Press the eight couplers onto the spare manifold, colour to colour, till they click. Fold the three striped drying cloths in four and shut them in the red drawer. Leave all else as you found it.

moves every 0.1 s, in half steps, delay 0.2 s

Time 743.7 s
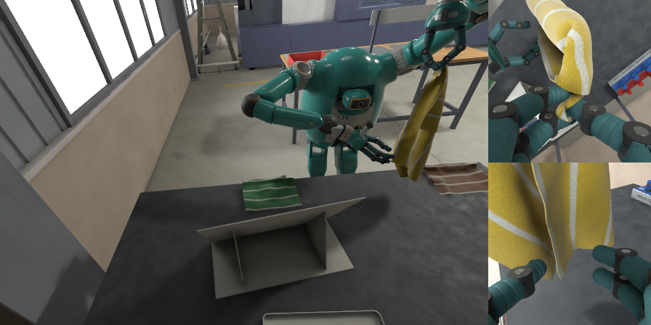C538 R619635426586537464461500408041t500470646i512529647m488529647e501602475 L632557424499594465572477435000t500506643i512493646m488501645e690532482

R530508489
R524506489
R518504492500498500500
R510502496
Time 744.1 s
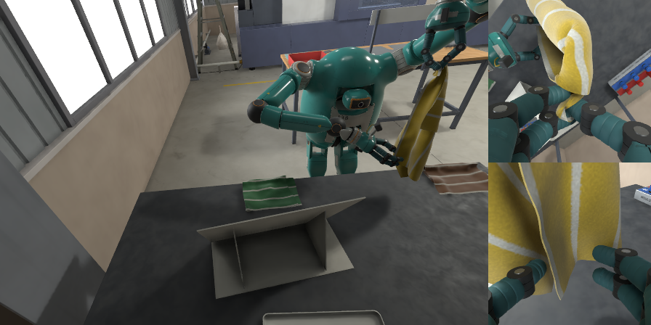C538 R626636423586537464461500408041t500470646i512529647m488529647e506606471 L632557424499594465572477435000t500506643i512493646m488501645e690532482

hold
hold
hold
Rt500506500i500495500m500494500
hold
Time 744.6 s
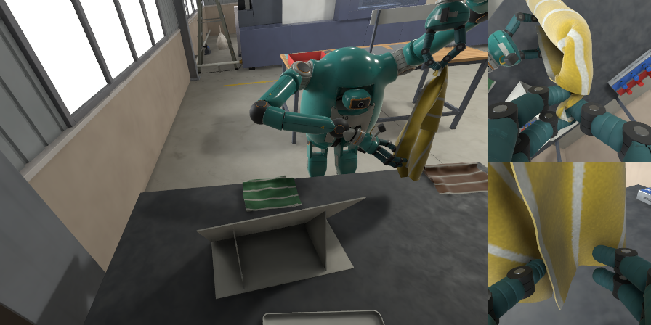C538 R627637423586537465462500407041t500470646i512529647m488529647e508606470 L632557424499594465572477435000t500506643i512493646m488501645e690532482

Rt500506500i500494500
Rt500506500i500494500m500494500
Rt500506500i500494500m500494500
Rt500506500i500494500m500494500
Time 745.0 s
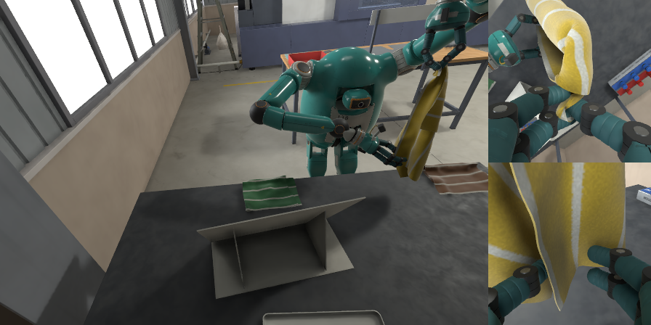C538 R627637423586537465462500407029t500477646i512523647m488523647e508606470 L632557424499594465572477435000t500506643i512493646m488501645e690532482

Rt500506500i500494500m500494500
Rt500506500i500494500m500494500
Rt500506500i500494500m500494500
Rt500506500i500494500m500494500
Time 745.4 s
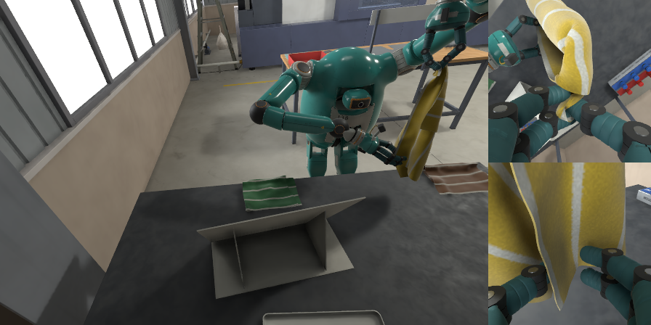C538 R627637423586537465462500407014t500484646i512516647m488516647e508606470 L632557424499594465572477435000t500506643i512493646m488501645e690532482

Rt500506500i500494500m500494500
Rt500506500i500494500m500494500
Rt500506500i500494500m500494500
Rt500506500i500494500m500494500
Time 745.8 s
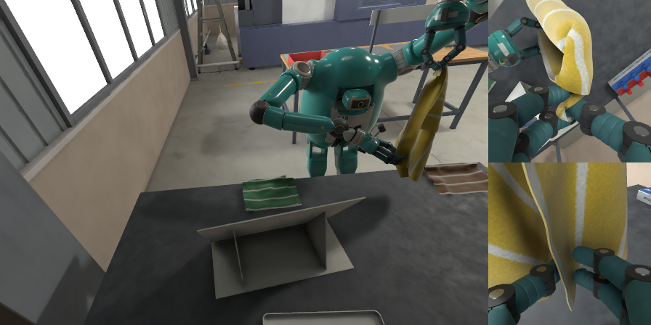C538 R627637423586537465462500407001t500491646i512509647m488509647e508606470 L632557424499594465572477435000t500506643i512493646m488501645e690532482

Rt500506499i500494499m500493499
Rt500503499i500497499m500497499
Rt500507497i500494497m500493497
Rt500511495i500491496m500491496
